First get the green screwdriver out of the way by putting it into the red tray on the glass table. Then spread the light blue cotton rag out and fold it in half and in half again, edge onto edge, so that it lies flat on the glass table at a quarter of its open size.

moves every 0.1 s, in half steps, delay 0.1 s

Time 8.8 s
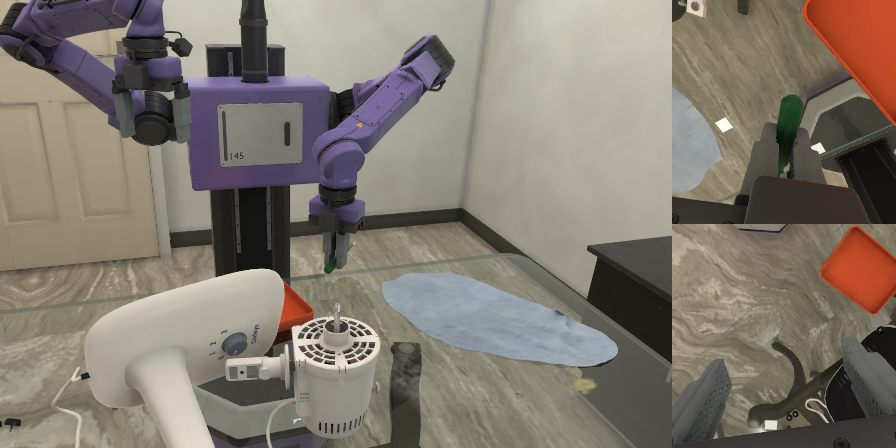C524 R425563471500600500597500477094e355526514 L499624475501600501405500532014e541535535

L383500412498444500500e374530434
L388508414498446500500e381542443
L401522424498452500500e395556452
L423536441496462501500e420560460
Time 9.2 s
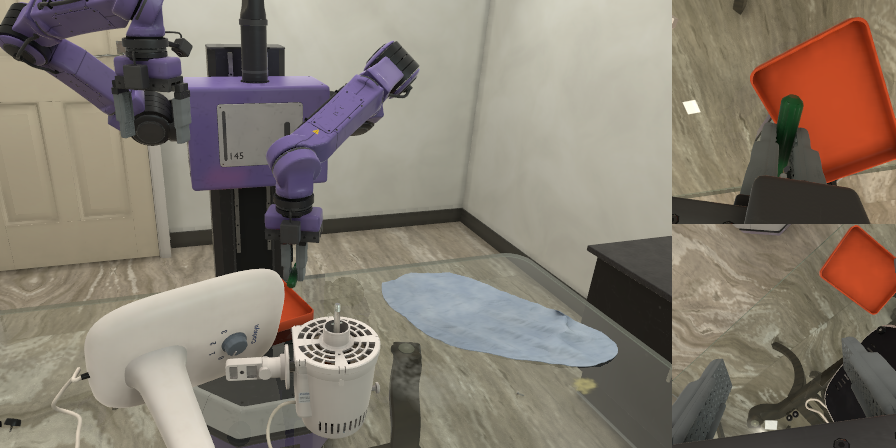C524 R425563471500600500597500477094e355526514 L480624462501600501400501502014e521541526

L454550464
L479548483
L494534493
hold
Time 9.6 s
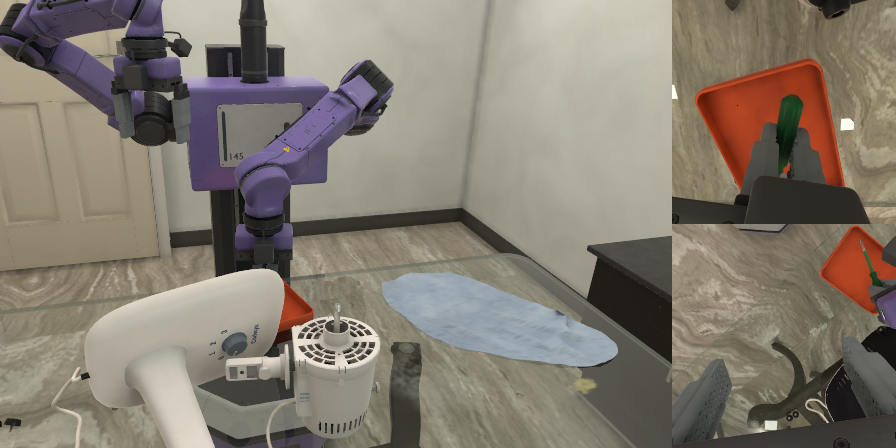C524 R425563471500600500597500477094e355526514 L472631456500600500401500489014e515548522

hold
hold
hold
L502516500
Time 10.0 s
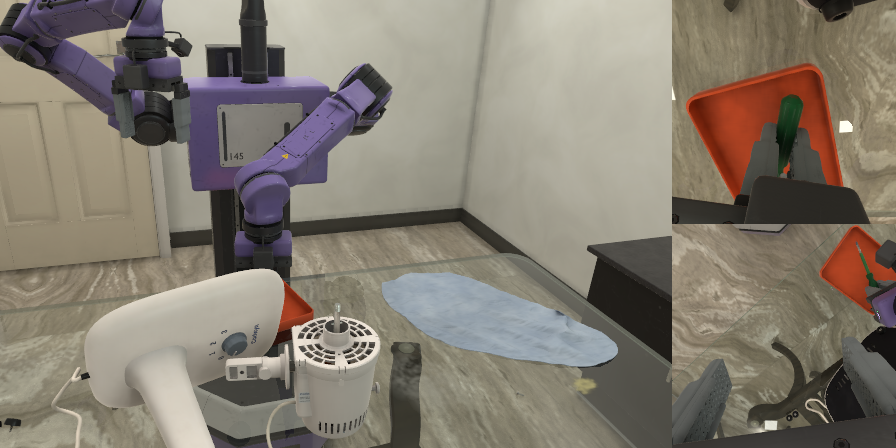C524 R425563471500600500597500477094e355526514 L472633456500600500401500489014e515548522

L502530500
L500538500
L500536500500500500522
L500526502
